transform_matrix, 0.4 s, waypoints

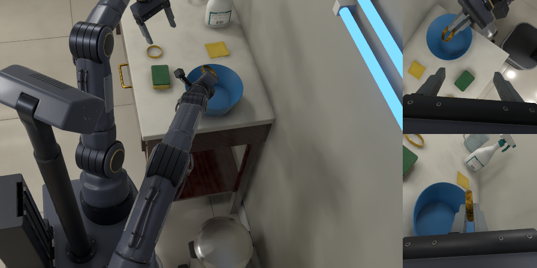R 439 480 177, 40 81 -42, 61 10 78, 11. L 296 560 319, 31 -28 -91, -84 -53 -12, 87. Camera 96 -532 1400, 19 53 -83, 97 -22 8
right matrix: -0.678 0.615 0.402 0.439 0.572 0.099 0.814 0.480 0.461 0.782 -0.419 0.177; gripper: 0.011
left matrix: 0.444 -0.842 0.307 0.296 -0.804 -0.526 -0.279 0.560 0.396 -0.123 -0.910 0.319; gripper: 0.087

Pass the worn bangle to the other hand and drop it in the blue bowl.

right matrix: -0.327 0.846 0.420 0.469 0.807 0.018 0.591 0.459 0.492 0.532 -0.689 0.145; gripper: 0.007
